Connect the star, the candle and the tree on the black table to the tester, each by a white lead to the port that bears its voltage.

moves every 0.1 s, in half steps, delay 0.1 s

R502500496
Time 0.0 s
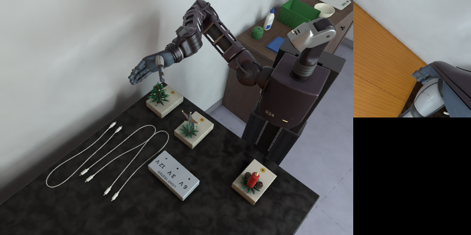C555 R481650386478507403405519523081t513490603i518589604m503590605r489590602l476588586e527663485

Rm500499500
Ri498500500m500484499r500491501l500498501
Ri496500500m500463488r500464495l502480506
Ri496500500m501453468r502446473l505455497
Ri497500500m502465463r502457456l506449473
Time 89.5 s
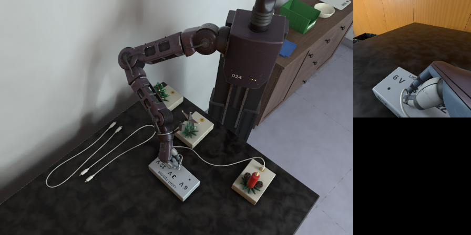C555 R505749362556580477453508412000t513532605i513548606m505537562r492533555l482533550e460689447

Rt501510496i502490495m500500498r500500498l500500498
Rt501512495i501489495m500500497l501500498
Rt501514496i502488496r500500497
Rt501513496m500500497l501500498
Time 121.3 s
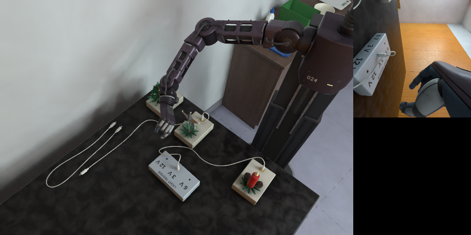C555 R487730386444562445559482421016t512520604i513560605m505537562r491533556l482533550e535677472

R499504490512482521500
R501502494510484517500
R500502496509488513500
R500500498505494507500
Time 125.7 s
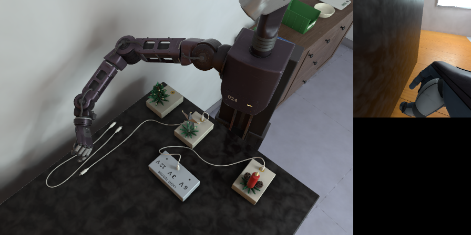C555 R410734363443560443571500429016t512520604i513560605m505537562r491533556l482533550e459678447

R500574498507498495500
R498588498509500495500
R500588500509500493500
R502580504507502495500
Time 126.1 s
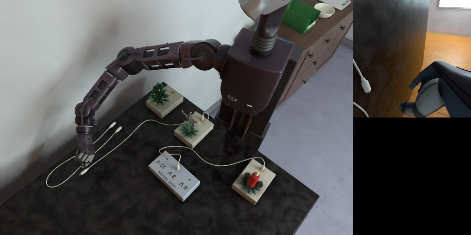C555 R409751363447565446571500430016t512520604i513560605m505537562r491533556l482533550e460688439

R503564506504502496500
R503550506502502498500
R504528502
hold
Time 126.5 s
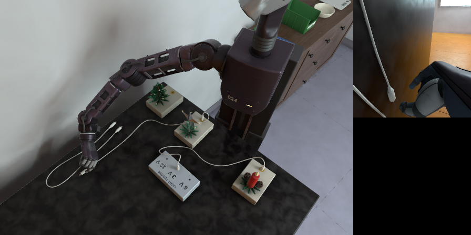C555 R410760363447566447570500429016t512520604i513560605m505537562r491533556l482533550e462695434

hold
hold
hold
R498516502
R494532503
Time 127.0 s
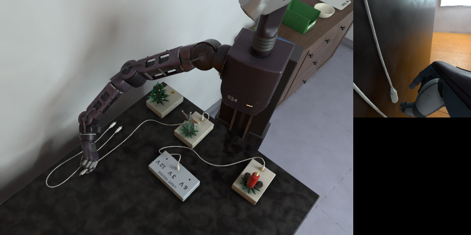C555 R409760364447566448570500429016t512520604i513560605m505537562r491533556l482533550e463696433

R496538502
R498532500500498500500
R502518500
hold
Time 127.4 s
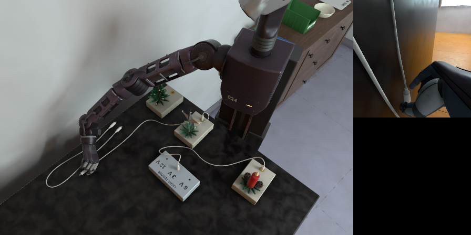C555 R408767364447566447571500429016t511520604i512560605m505537562r491533556l482533550e465701424

Rt502504500i501497500
Rt502510498i502492499m500500498r500500498l500500498
Rt503515496i503486497m500500497
Rt502512497i502487497r500500497
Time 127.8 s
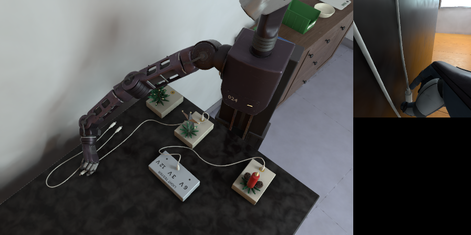C555 R408767364447566446571499430007t512528603i512557605m505536560r491533554l482533549e465701424

Rm500500497l501500498
R506492503502502496500t500501500i501494499r500500498
R514468505503504490500m500500497r500500498l501500498
R528450507502504480500i501497500r500500498l500500498
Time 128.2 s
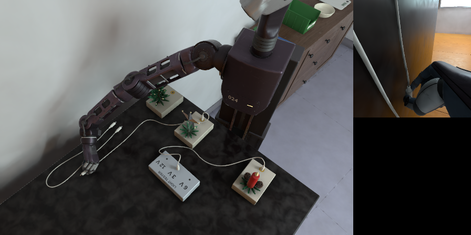C555 R409766364448568447570499429001t513530602i513552604m505536557r492533552l483533547e464699429

R545448510501506470500t501501501i500501501m500500498r500500498
R557458509501508464500t500500501m500501499r500501498l500501499
R560468508502510462500t500501500i499500500m500501500r500501499
R558476505502512460500i500497499r500501500
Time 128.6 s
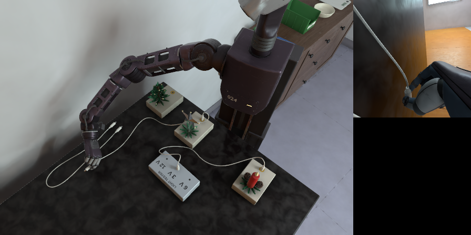C555 R418757366461578451565485425003t513530603i513553605m505537555r492534550l482534545e461690441

R556482503502514460500t500502500i500496499r500501499
R556486503502514462500t500503499i501495498m500500499l500500499
R556486501502514462500t501505499i501495499
R556486501502516462500t501506498i501495498m500500498r500501499l500501498
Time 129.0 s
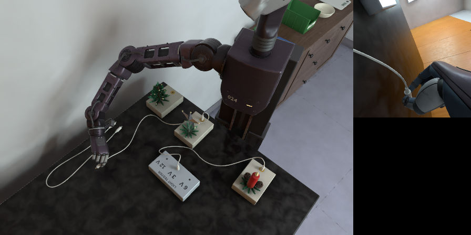C555 R431754367481587455549469419002t513530603i514551604m505537554r492535549l482534544e461685446

R556490501503518464500r500501499
R556490499503518464500t500507498i500494498r500501499
R554490499505518464500
R554488499505518464500i501494499m500501500r499501499
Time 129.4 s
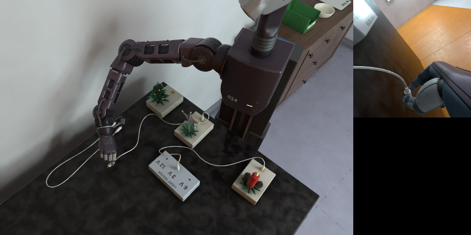C555 R441752367496591458532461413001t513531603i513551604m505537553r492536548l482535543e461681450

R556488501505518466500
R558488501507520467500i501493498
R556488501509520467500
R558488503509518465500
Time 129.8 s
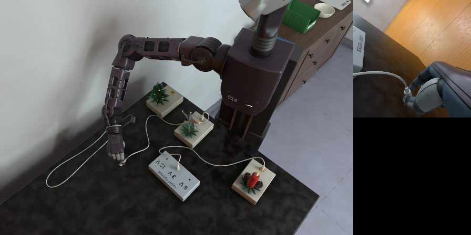C555 R452750367513591462510460409001t513531603i513551604m505538553r491536547l482535543e461677453

R558486503511518465500
R558484505511518467500
R560482508513518467500
R561484510513518467500
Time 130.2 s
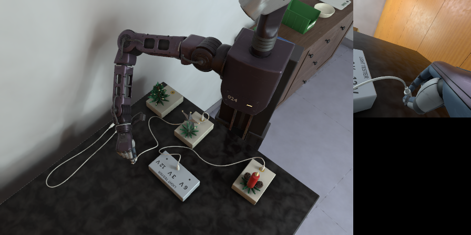C555 R464747369530589465488467406001t513531603i513551604m505538553r491536547l482535543e461673455

R561482510515518465500
R561484514515516467500
R561482516517514467500
R559488518515512469500
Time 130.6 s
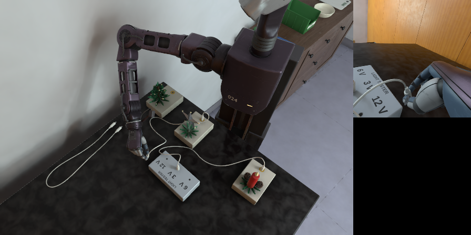C555 R479743372548583471469485406001t513531603i513551604m505538553r491536547l482535543e461668456

R551490515515510471500
R543500514512508477500
R531510513508504483500t501504499i501496499
R521514510505502488500t500501500i500499500m500499501r500499501l500499501
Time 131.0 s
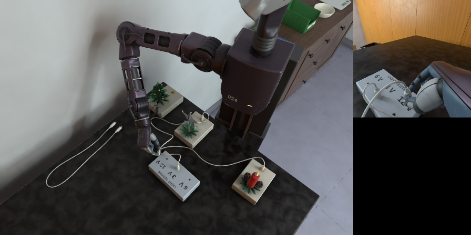C555 R487743375560576474462498407002t513531603i513551604m505538553r491536547l482535543e461667457

R512508503m500499502r500499502l500499502
Rm500499503
Rt501503499r500499502l501499502
Rm500500502
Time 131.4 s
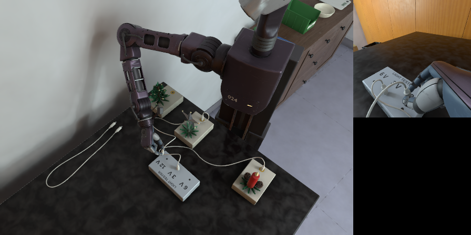C555 R489744375562575475462500408002t513530604i513552605m505537555r491535549l482534545e461668457

hold
R502500500i500497500
hold
R500502500
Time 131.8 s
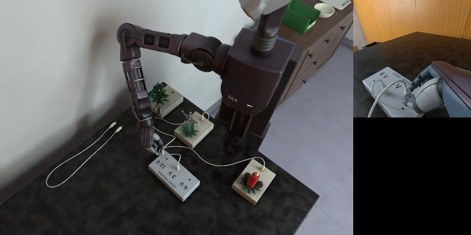C555 R489744375562575475462500408002t513531603i513553605m505537556r491535550l482534546e461668457

Ri501496499
Rt500503500
hold
hold
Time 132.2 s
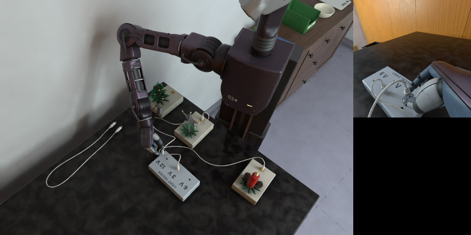C555 R488744375562575475462500408002t513530604i513552605m505537556r491535550l482534546e461668457

Rt500504499i500496499
hold
hold
R510510497497502492500
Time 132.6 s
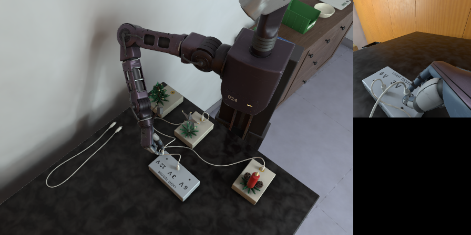C555 R488744375562575475462500408001t513530604i513552605m505537556r491535550l482534546e461668457

R518522496494500483500
R520530496494500481500
R516530496493500485500
R510524497
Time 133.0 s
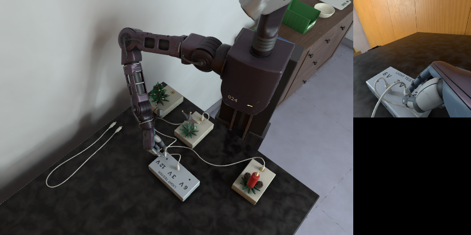C555 R492749375569566471462500408001t513530604i513552605m505537556r491535550l482534546e462676456

R506514499
R502508500
R502508500
hold
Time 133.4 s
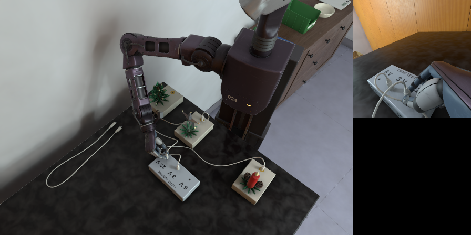C555 R492751375570565471462500408001t513530604i513552605m505537556r491535550l482534546e463678456

R502502498
Rt500504499i501494499
Rt500505498i501493498
Rt500503499i501495499
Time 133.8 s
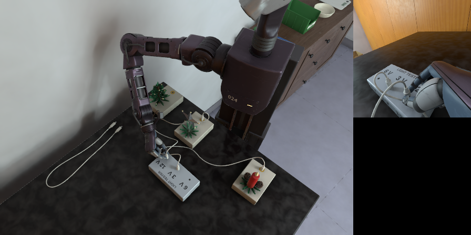C555 R492752375570565471462500408001t513530604i513551605m505537556r491535550l482534546e463678455

R502502498t500508497i501491497m500500499r500501499l500501499
R502504498t500507498i501492498
R502506498t500508497i501491497m500501498r500501498
R502508498t500510497i502490497l500501499
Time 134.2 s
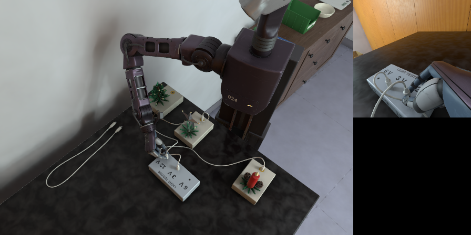C555 R492752375570565471461500408001t514530604i513550605m505537555r491535549l482534545e463679455

R502510500t500512496i502488496m500501498r500501498
R502510500t500513495i502487495l500500499
R502510500t500515495i502485494
R504512500t500516494i503483493m500500499
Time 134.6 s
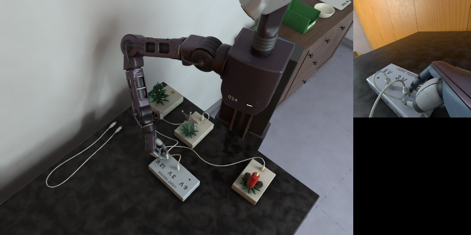C555 R492753375570565470462499408000t515531604i513550605m505538553r491536548l481535544e463679455

hold
R502510500
R502508500
hold
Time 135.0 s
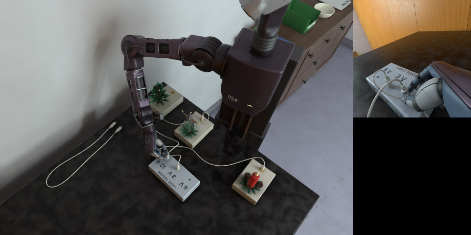C555 R492754375570565470461499408000t516532604i515550605m505538553r491536547l481535543e463680455

hold
R502504500
R502500500t498511496i501488495m500499502r500499501l501500501
R502498500t497501499i500497499m500500505r500498503l500500501
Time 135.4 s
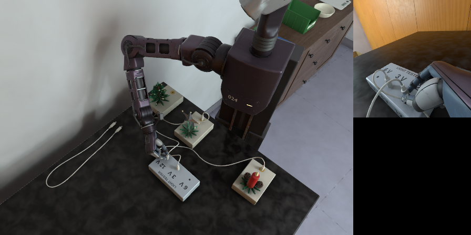C555 R492753375570565470461500408000t516532604i515550605m505538553r491536548l481535543e463680455

R504496498t497493500i499504500m500498507r500499505l500499503
R504490496t497492500i498505500m500499507r500499504l501498506
R507482495t498492500i498505500m500500505
R507478495t499496501m500500502r500500502
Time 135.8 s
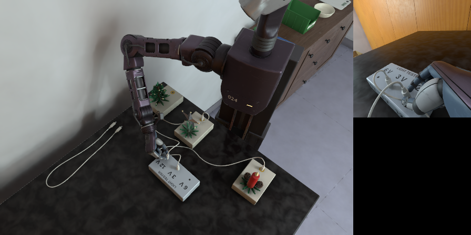C555 R493752374570565471461500408009t513524604i513555605m505536561r492534553l482533549e463678455

R507482495m500500501
R504488496t500501500i500499500r500500502
Rt500501500i500499500
R502498498
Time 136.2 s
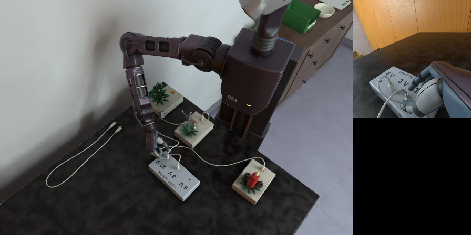C555 R493749374570565471461500408010t512523604i513555605m506536562r492534554l482533550e462677456

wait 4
R502500498
hold
hold
R502500498t500505500i500496500
hold
Rt500505500i500496500
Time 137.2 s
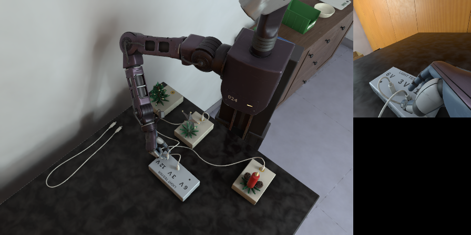C555 R493749374570565471461500408005t512527605i513552605m506536562r492534555l482533550e462677456

Rt500505500i500495500
Rt500505500
Rt500505500i501495500
Rt500505500i501495500
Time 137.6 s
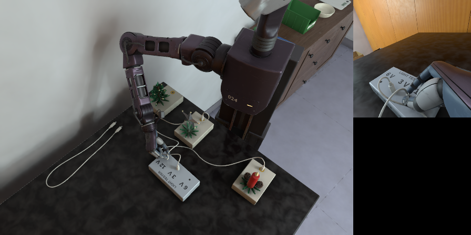C555 R493749374570565471461500408000t513531605i513548606m506536562r492534555l482533550e462677456

Rt500503499i500497499
Rt500507497i501493497m500500499r500500499l500500499
Rt501511495i502489495m500500497r500500498l500500498
R500502498i502490496
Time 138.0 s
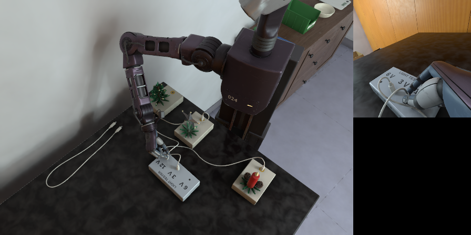C555 R493749374570565471461500408000t513532604i514547605m506536561r492534554l482533549e462677456

R500504498t501511496i502489496m500500497r500500498l501500498
R498504500m500500497r500500498l501501498
R498506500r500500498
R498508500
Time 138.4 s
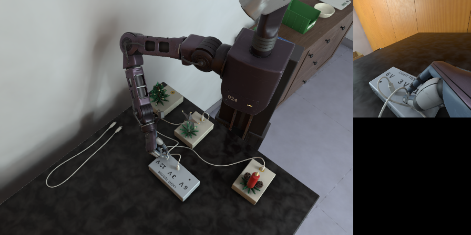C555 R493749374570565471462500408000t514532604i514547605m506536557r492534551l483533547e462677455

R498510500m500500497r500500498l500500498
R498510500
R500510500
Rm500501498r500501498l500500498
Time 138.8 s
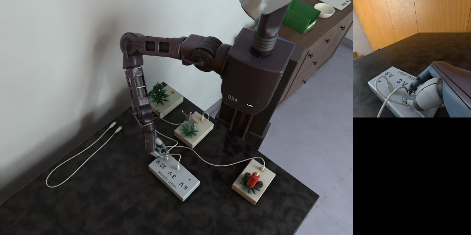C555 R492750374570565470462499408000t515532604i514547605m506537555r492534550l482533545e462677455

hold
hold
R502510500t499513495i502487495r500501499l500501499
R502512502t499514495
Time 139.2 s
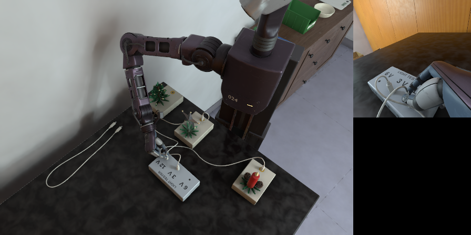C555 R493750374570565470462499408000t516533604i515547605m506538553r492536548l482534543e462678455

R502514502
R500516502l500501500
R500516500i500486494
R502516502
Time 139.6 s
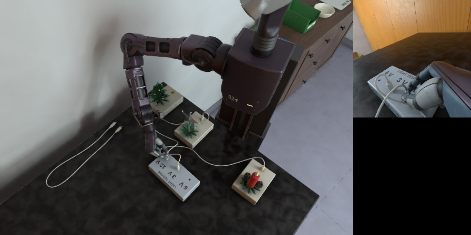C555 R492751374570565470462499408000t517534604i516548606m506537553r492536547l482535543e462678455

R502516502
hold
hold
hold
